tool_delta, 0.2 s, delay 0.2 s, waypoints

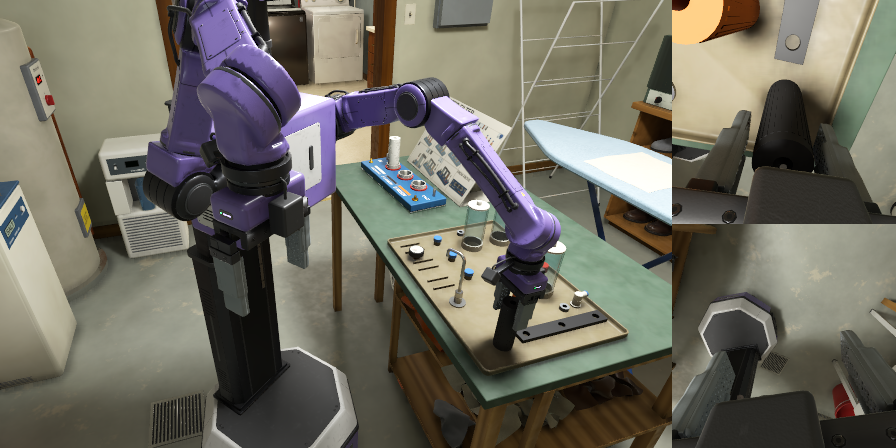R -81 320 412, 0 100 0, -58 0 -82, 94. L 359 640 698, 0 100 0, 31 0 -95, 56. Base. Camera 736, 0 51 86, 100 1 0

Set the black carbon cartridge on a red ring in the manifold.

R500500500 L500500503500501500500 B500500500
